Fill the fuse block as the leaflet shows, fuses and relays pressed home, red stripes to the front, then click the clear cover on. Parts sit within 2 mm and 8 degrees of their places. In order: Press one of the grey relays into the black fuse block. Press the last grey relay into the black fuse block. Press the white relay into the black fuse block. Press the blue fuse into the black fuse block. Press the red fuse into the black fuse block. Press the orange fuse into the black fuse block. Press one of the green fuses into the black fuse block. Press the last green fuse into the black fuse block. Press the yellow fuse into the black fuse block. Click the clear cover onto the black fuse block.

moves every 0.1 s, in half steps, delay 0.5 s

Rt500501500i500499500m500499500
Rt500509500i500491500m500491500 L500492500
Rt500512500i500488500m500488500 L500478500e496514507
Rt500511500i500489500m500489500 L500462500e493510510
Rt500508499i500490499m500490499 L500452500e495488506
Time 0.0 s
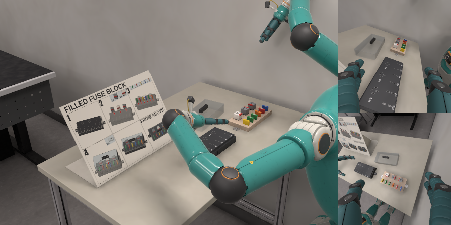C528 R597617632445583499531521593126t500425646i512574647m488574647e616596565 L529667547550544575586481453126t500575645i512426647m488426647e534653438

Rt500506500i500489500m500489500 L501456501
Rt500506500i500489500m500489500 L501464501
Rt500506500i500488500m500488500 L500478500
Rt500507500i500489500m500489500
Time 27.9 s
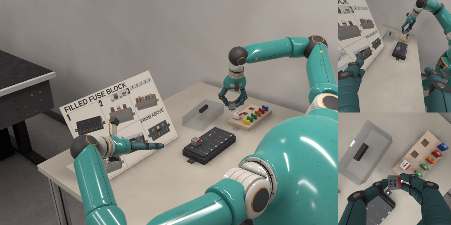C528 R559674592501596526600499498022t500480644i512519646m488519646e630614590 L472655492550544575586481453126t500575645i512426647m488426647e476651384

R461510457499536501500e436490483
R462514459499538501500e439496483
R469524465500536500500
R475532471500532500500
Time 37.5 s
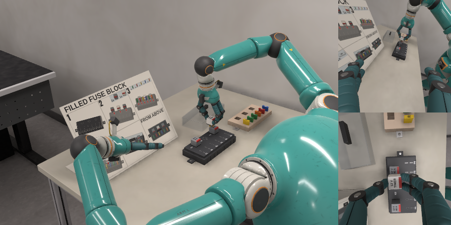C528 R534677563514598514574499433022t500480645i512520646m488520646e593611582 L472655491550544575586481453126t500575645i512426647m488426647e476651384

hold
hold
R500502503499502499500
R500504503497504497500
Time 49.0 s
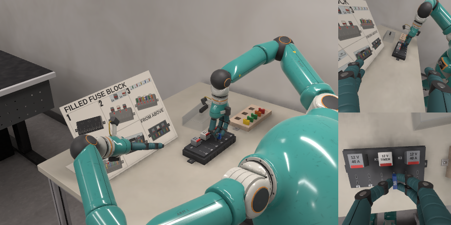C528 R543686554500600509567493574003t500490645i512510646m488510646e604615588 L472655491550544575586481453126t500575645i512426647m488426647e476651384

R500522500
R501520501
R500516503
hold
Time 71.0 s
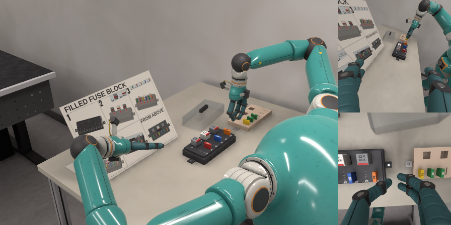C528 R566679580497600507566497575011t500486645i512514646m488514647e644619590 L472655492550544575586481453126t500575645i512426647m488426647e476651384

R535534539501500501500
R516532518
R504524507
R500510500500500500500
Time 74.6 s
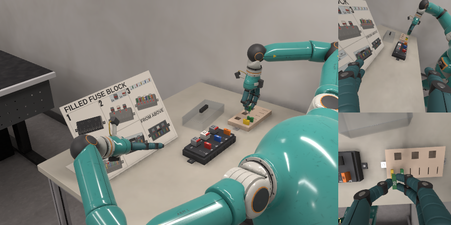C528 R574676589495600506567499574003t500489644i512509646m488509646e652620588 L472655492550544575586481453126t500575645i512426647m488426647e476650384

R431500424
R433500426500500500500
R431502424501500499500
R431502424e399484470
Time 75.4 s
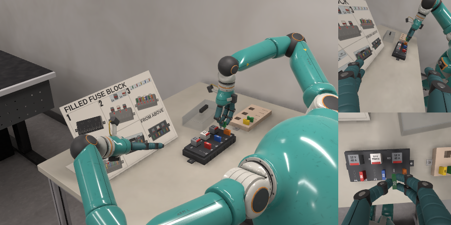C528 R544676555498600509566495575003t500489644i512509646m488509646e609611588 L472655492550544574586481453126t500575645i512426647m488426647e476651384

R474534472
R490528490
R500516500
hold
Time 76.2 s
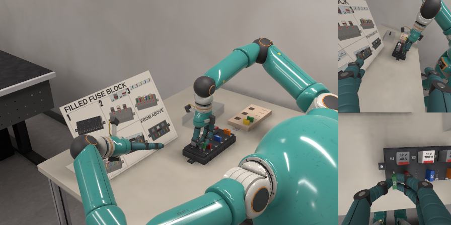C528 R527685536500600509567493574003t500489644i512509646m488509646e583612578 L472655492550544575586481453126t500575645i512426647m488426647e476650384

R500504503500500494500
R499506501
R500508500
R500510500
R500510500
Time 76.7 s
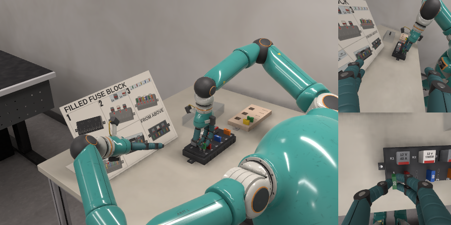C528 R527685536500600509566493574003t500489644i512509646m488509646e583613578 L472655492550544575586481453126t500575645i512426647m488426647e476650384

R500508500
hold
hold
hold
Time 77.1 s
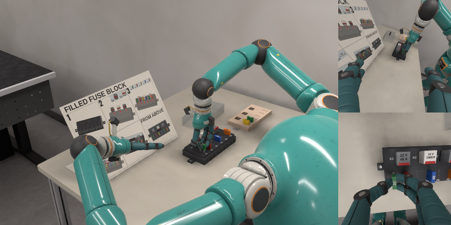C528 R527686536502600509566492574003t500489644i512509646m488509646e582614578 L472655492550544575586481453126t500575645i512426647m488426647e476650384

R500510500
R500518500
R500520500
R501520501e496504499
R501518501
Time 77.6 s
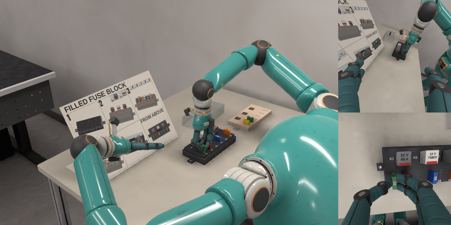C528 R527687536502600509566492574003t500489644i512509646m488509646e582614578 L472655491550544575586481453126t500575645i512426647m488426647e476650384

hold
R501504501
R501498501
R500496500
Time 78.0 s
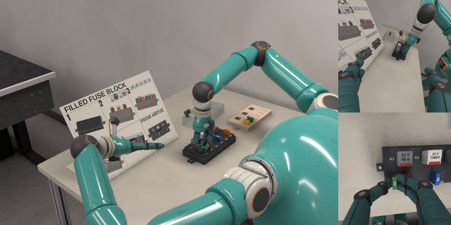C528 R527689536502600509566492574002t500489644i512509646m488509646e581615578 L472655491550544575586481453126t500575645i512426647m488426647e476650384

hold
hold
Rt500510496i500492497m500491497
Rt500500499i500499500m500499500
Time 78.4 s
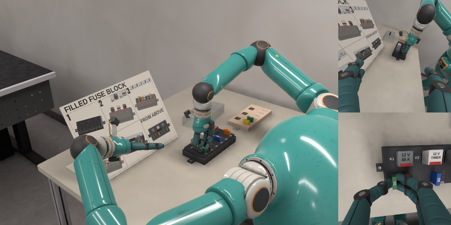C528 R527689536502600509566492574003t500489644i512509646m488509646e581614578 L472655492550544575586481453126t500575645i512426647m488426647e476650384

Rt500499500i500501500m500501500
Rt500498500i500502500m500502500
Rm500502499
hold
hold
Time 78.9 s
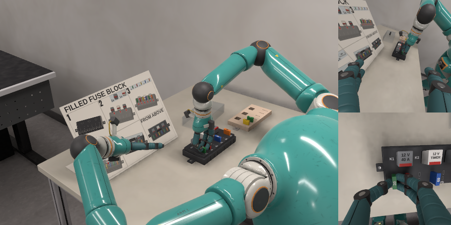C528 R527689536502600509566492574005t500487645i512510646m488510647e581614578 L472655492550544575586481453126t500575645i512426647m488426647e476650384

hold
R501492501
R501476501
R513464515
R534462537499500501500i500501500m500501501
R554470556i500502500m500502501
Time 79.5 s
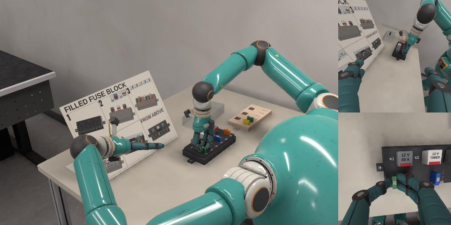C528 R527689536502600509566492574009t500486645i512512646m488512646e581614578 L472655492550544575586481453126t500575645i512426647m488426647e476650384

R564480569499500501500t500499500e592494540
R566490573500500503500e597500537
R567496574500500503500t500498501i500501500m500501500e601508533
R567500574499500501500m500501500e600514525
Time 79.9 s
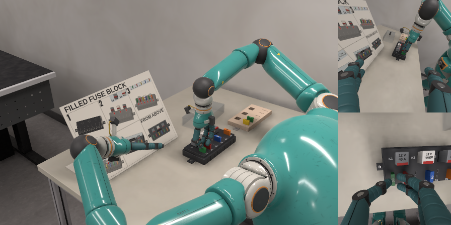C528 R529683539501600509566492574009t500486645i512512646m488512646e588612580 L472655491550544575586481453126t500575645i512426647m488426647e476650384

R567500574e602514520
R567500574499500501500
R566500573
R566500576500500503500
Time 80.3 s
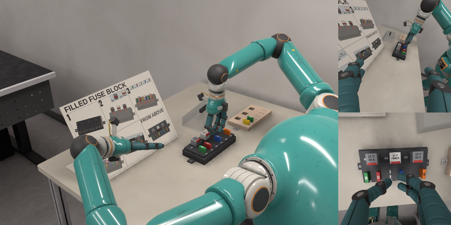C528 R543679554499600509567494574011t500485645i512514646m488514647e610612588 L472655491550544575586481453126t500575645i512426647m488426647e476651384

R567500574
R569506576
R566510573499500501500
R558518566
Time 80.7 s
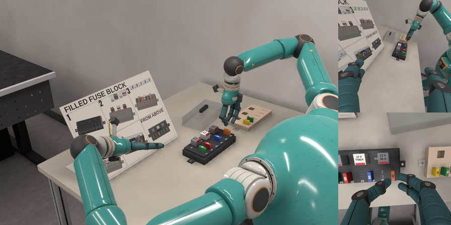C528 R560679572497600507567497575013t500484646i512514646m488514647e632616591 L472655491550544575586481453126t500575645i512426647m488426647e476651384

R548528554
R532534536501500501500
R516532518
R506522505
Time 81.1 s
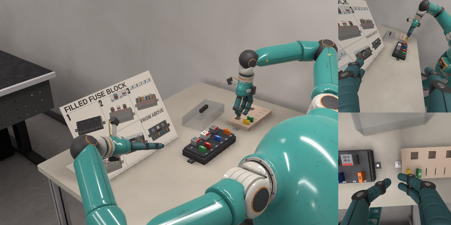C528 R573680587495600507566498575013t500484646i512514646m488514647e652621588 L472655491550544575586481453126t500575645i512426647m488426647e476651384

R501510501
hold
hold
R499508499497502500500
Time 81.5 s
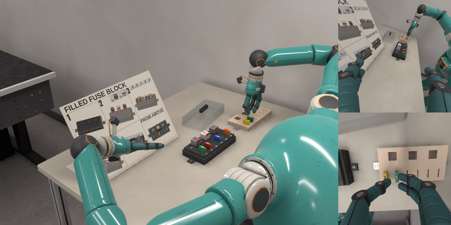C528 R582687597494600506566499575013t500484646i512514646m488514647e660624586 L472655492550544575586481453126t500575645i512426647m488426647e476651384

R499516499496502502500
R499518499
R500514500
R500510500
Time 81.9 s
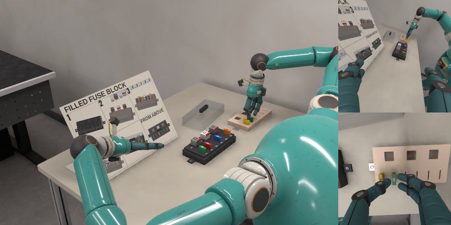C528 R582688597494600507567499575013t500484646i512514646m488514647e660625586 L472655492550544575586481453126t500575645i512426647m488426647e476650384

R500508500
hold
hold
Rt500505500i500496500m500496500
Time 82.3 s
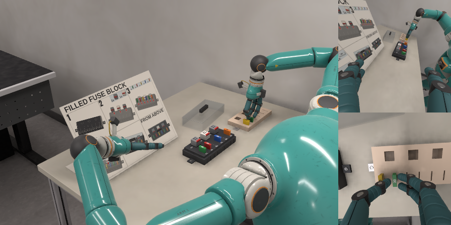C528 R582691597493600505567501574013t500484646i512514646m488514647e660625586 L472655492550544575586481453126t500575645i512426647m488426647e476650384

Ri500495500m500495500
Rt500506500m500495500
Rt500501500i500495500m500495500
Rt500508496i500494497m500494497
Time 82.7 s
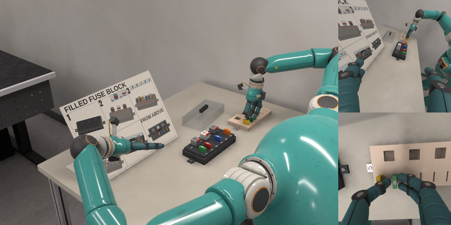C528 R582693597493600505567501574013t500484646i512514646m488514647e660625586 L472655492550544575586481453126t500575645i512426647m488426647e476650384

Rt500516491i500489494m500489494
R500498500t500523487i500484492m500484492
R500482500m500485493
R497460497t500520489
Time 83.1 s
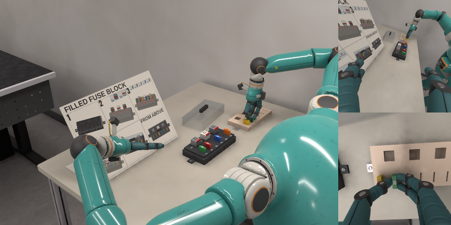C528 R582692597493600505567501574006t500487646i512511647m488511647e660625586 L472655492550544575586481453126t500575645i512426647m488426647e476650384

R484442482500500497500t500520490e484480502
R466434463501500496500
R447444442503500497500
R436466428503500497500
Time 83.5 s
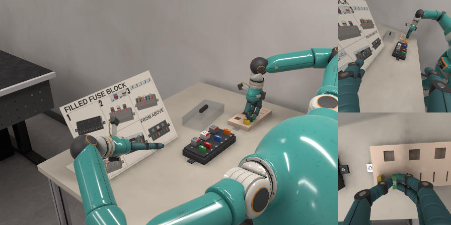C528 R582691597493600505567501574003t500490644i512510646m488510646e660625586 L472655492550544575586481453126t500575645i512426647m488426647e476650384

R428482421501500496500
R427494420501500496500e403472513
R426504421503500497500e398472506
R428510421e398478500
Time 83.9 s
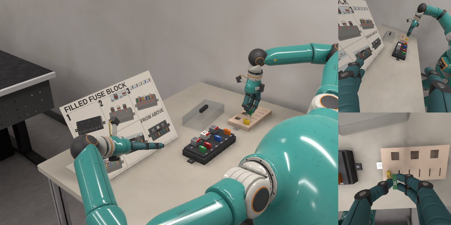C528 R577679592495600506567499574003t500490644i512510646m488510646e653621588 L472655491550544575586481453126t500575645i512426647m488426647e476650384

R437520430501500499500
R450530445
R471532470500498500500
R490530490
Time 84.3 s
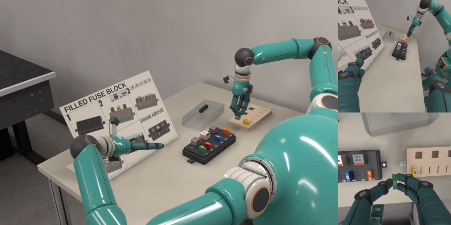C528 R561676575498600508567495574003t500490645i512510646m488510646e631615591 L472655492550544574586481453126t500575645i512426647m488426647e476650384

R499520499500500500500
R500506500
hold
hold
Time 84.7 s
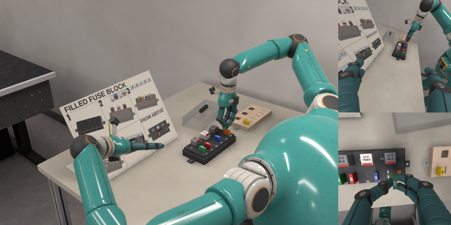C528 R548682560500600509567493574003t500490645i512510646m488510646e614614590 L472655491550544575586481453126t500575645i512426647m488426647e476650384

R499502499497500500500
R499506499494502500500
R499506499
R500506500
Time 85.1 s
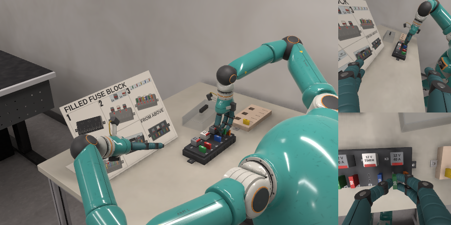C528 R548684560500600510567493574003t500490645i512510646m488510646e613615590 L472655491550544575586481453126t500575645i512426647m488426647e476650384

R500510500
R500512500
hold
hold
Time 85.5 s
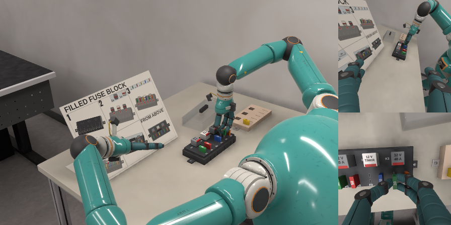C528 R548685560500600507567495574003t500490645i512510646m488510646e613616591 L472655492550544575586481453126t500575645i512426647m488426647e476650384

hold
R500512500
R500520500
R500520500
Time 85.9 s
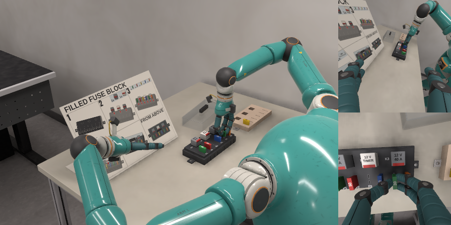C528 R548687560500600507567495574003t500490644i512510646m488510646e613617591 L472655491550544575586481453126t500575645i512426647m488426647e476650384

R500520500
R500518500
R501512501
R501506501
R501498501
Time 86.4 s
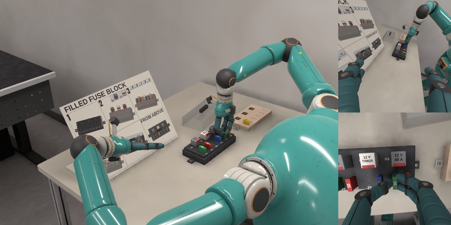C528 R548688560499600507567495574003t500490644i512510646m488510646e613618591 L472655491550544575586481453126t500575645i512426647m488426647e476650384

hold
R500498500
Rt500519490i500484492m500484492
hold
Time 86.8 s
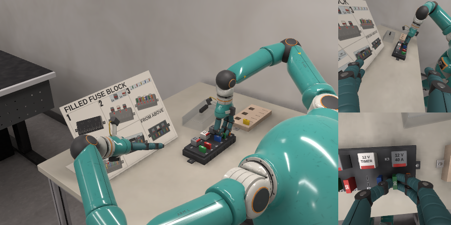C528 R548689560500600508567495574003t500490644i512510646m488510646e612618591 L472655491550544575586481453126t500575645i512426647m488426647e476650384

Rt500514493i500487494m500488494
Rt500505498i500496499m500496499
Rt500499500i500501500m500501500
Rt500498500i500502500m500502500
Rt500498500i500502500m500503500
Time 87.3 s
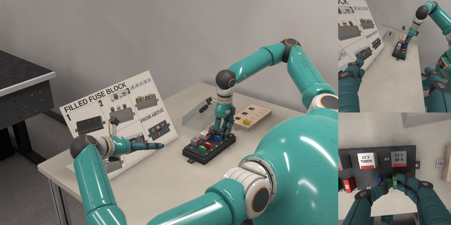C528 R548689560500600507567495574003t500490645i512510646m488510646e612618591 L472655492550544575586481453126t500575645i512426647m488426647e476650384

hold
Ri500501500
hold
R501498501t500499499m500502500
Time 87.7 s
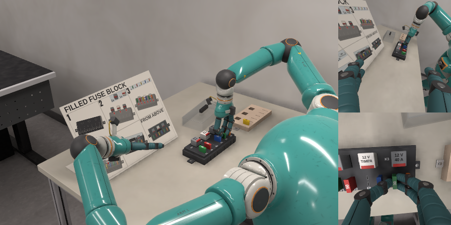C528 R548689560500600507567495574007t500488645i512512646m488511646e612618591 L472655491550544575586481453126t500575645i512426647m488426647e476650384

R501482501e507486496
R507464507m500502500e517480494
R528458529499500501500e551488501
R550462555500500503500t500499501i500501500e585498506
R567476572500500503500e603508504
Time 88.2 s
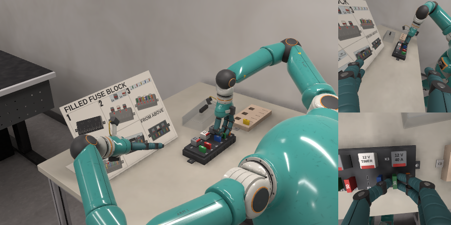C528 R548689560500600507567495574009t500487645i512513646m488512646e613618591 L472655491550544575586481453126t500575645i512426647m488426647e476650384

R573490577499498504500t500499501e606520498
R573502580m500500501e606522493
R570510577500500503500t500499500e593522486
R561524569500500503500e580522485
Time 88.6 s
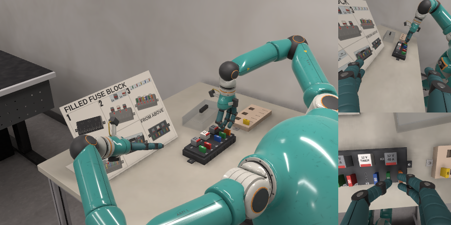C528 R554680566498600507567496574011t500486644i512513646m488514646e623615591 L472655491550544575586481453126t500575645i512426647m488426647e476650384

R548534554
R529536533
R510532512501500501500
R503520503
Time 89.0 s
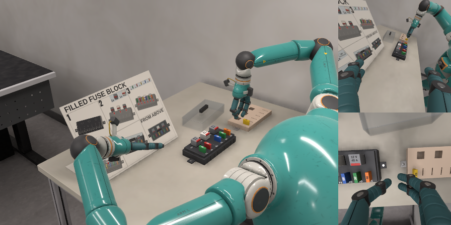C528 R570680584495600506567499574012t500485645i512514646m488515647e647620589 L472655491550544575586481453126t500575645i512426647m488426647e476651384

hold
hold
R500506497497502500500
R500514497496504499500
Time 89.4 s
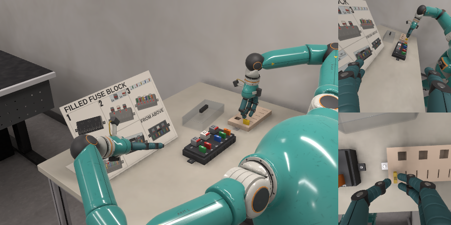C528 R577688591494600506567500574013t500484645i512514646m488514647e655623588 L472655492550544575586481453126t500575645i512426647m488426647e476650384

R500518500
R500516500
R500510500
R500506500
hold
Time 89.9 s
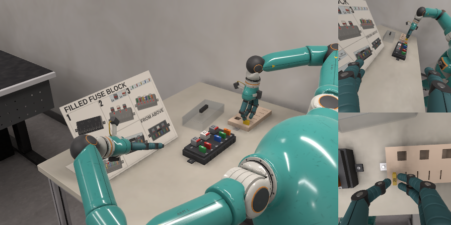C528 R577690591494600505568501573013t500484645i512514646m488514647e655624588 L472655491550544575586481453126t500575645i512426647m488426647e476650384

hold
Rt500503500i500496500m500495499
Rt500504500
Ri500496500m500495500
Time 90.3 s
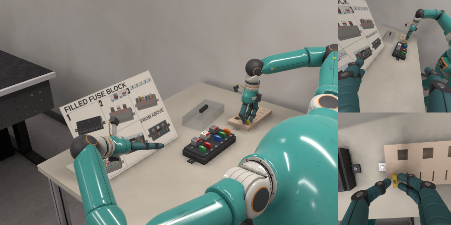C528 R577692591494600505568501573013t500484645i512514646m488514647e654624588 L472655492550544575586481453126t500575645i512426647m488426647e476650384

Ri500495500m500496500
Rt500504499i500497499m500498499
Rt500512495i500492496m500492496
Rt500520490i500486493m500486493
